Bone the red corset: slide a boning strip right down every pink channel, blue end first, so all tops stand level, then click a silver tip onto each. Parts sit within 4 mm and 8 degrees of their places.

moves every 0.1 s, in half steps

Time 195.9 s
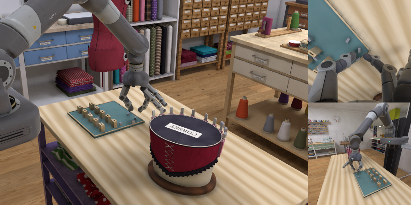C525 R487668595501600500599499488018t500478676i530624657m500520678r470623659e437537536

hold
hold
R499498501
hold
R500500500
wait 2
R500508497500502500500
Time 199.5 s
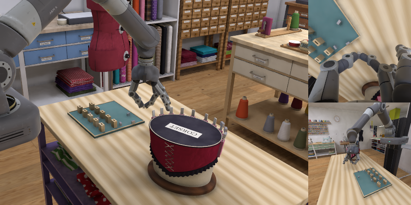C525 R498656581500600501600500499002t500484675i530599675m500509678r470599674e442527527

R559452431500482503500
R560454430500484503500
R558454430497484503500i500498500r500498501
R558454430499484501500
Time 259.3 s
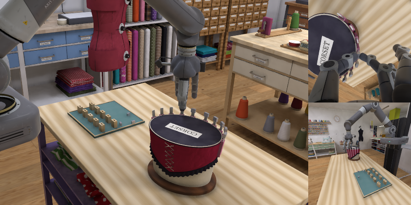C525 R531629526501600498520502598002t500484675i530594676m500509677r470595676e457508486

R500512500
R500514500
R500516497
R499518496
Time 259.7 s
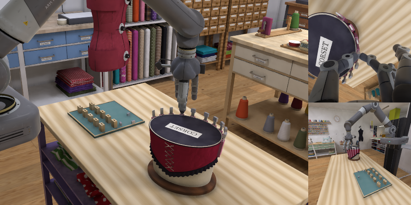C525 R531631526501600498520502598002t500484675i530594676m500509677r470595676e458509486

R499514499
R499512499
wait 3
Rt500508497m500487495
R499508499t500499500m500499500
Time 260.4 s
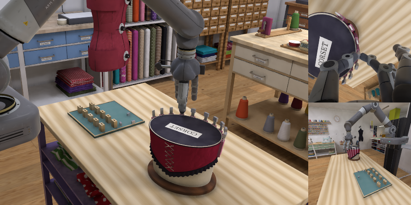C525 R531631526501600498520502598002t500484675i530594676m500509677r470595676e458509486

Rt500498500m500501500
R499504499t500497500m500502500
R500488500t500497500m500503500
R498472504500498500500t500495500i500509496m500508500r500509496
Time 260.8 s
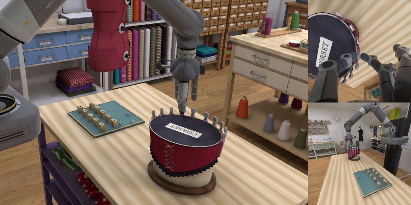C525 R531630526501600498519502598009t500480676i530595676m500513678r470595676e458509486

R491460519500494500500i500519490r500517491
R479456536500488500500t500499500i500520489r500518489
R463470557500480500500i500516489r500515490
R449490575500474500500i500511491r500513490
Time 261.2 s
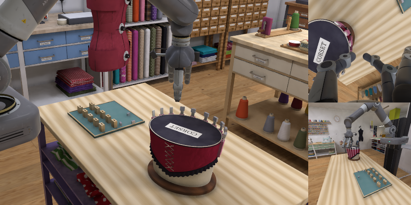C525 R527623533501600498510502599018t500478676i530617664m500519678r470614666e454506487

R443512583501474501500i500505496r500510492
R442526581501478501500i500506495
R444536577501474501500r500504497
R446540577501470499500i500505496
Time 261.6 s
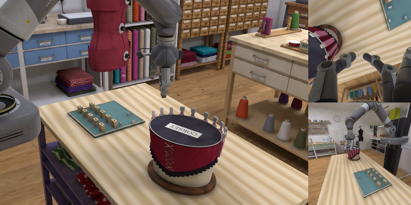C525 R513629554501600499487501599018t500478676i530620661m500519678r470625657e452508494

R448546576501470499500i500505496
R446548575501470501500i500504496
R448550573501472501500
R449552575503472500500i500503497r500502498
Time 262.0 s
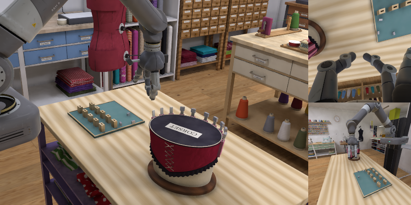C525 R502639571501600500466501594018t500478676i530621660m500519678r470623659e453514503

R446552575503472500500
R448552573501474501500
R448552573501474501500
R449552572503472500500
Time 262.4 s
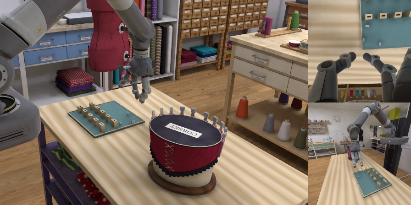C525 R490651587499600500447500585018t500478676i530622659m500519678r470623659e454523514

R451552570503468500500
R452552566503468500500
R457552559503476500500
R466548548501484499500
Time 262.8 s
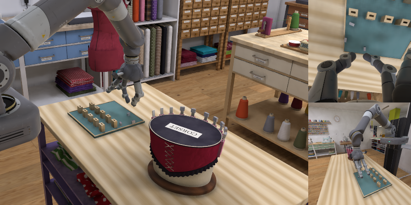C525 R480663601499600501431499572018t500478676i530622659m500519678r470623659e453535525

R479538530500490500500
R491528514
R498514504503498500500
hold
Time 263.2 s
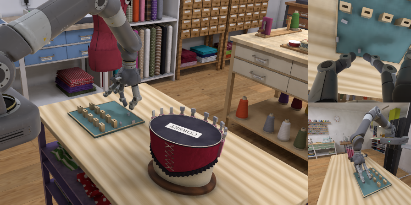C525 R478668604499600501428499569018t500478676i530622659m500519678r470623659e452541529

hold
hold
R501508501
R501516501
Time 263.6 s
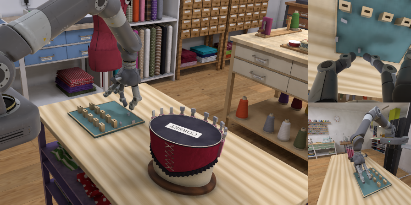C525 R478669604499600501428498569018t500478676i530622659m500519678r470623659e452541529

R501528501
R501534501
R500534500
R500526500
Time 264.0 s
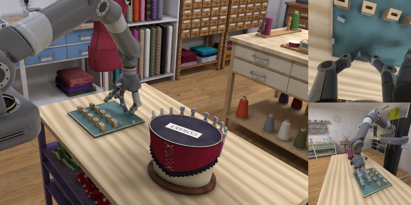C525 R479676605499600501428498569018t500478676i530622659m500519678r470623659e453546530

R499520499
R500512500
R500506500
hold
Rt500499501
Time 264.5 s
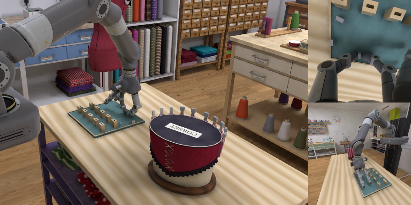C525 R479678605499600501428499569017t500479675i530622659m500519678r470623659e453547531

hold
Rt500503501i500502498m500496500r500502498
Rt500504500
Rt500505500m500496500
Rt500505500m500495500
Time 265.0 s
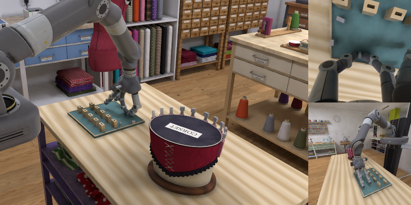C525 R479678604499600501428499570011t500481676i530622660m500515678r470622660e453547531

Rt500505500
Rt500506500m500495500
Rm500495500
Rt500504499m500499500
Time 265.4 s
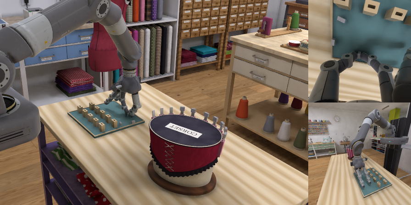C525 R479677604500600501428499570006t500482677i530621660m500511679r470622660e453547531

Rt500508497i500502498m500491496r500501499
Rt500514494i500498501m500482491r500498502
Rt500519491i500494505m500475487r500494505
R496496504i500493505r500492506
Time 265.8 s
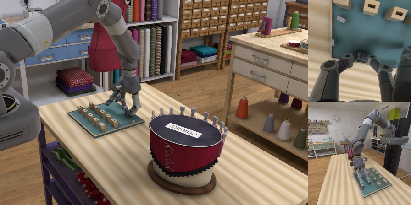C525 R479678604500600501428499569003t500484676i530616664m500510677r470619662e453547531

R496480501i500495504r500492506
R501452499i500496503r500494504
R504432493500502500500t500517493i500499501r500498501e501456477
R517432471500508500500
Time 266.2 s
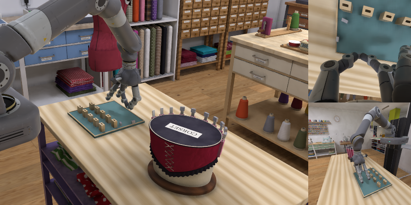C525 R479667604500600501429499570002t500485675i530609670m500510677r470605672e453541528

R530440444497514500500
R541446426497520500500
R542450422499524499500
R542454422499522499500
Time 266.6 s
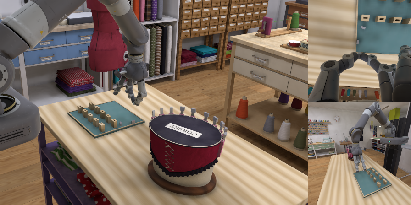C525 R488655588501600501441500580002t500485675i530609670m500510678r470603673e454527518

R544456424497522500500
R547456421496522498500i500499501m500475487r500504497
R547456421496520498500
R542456422497518500500
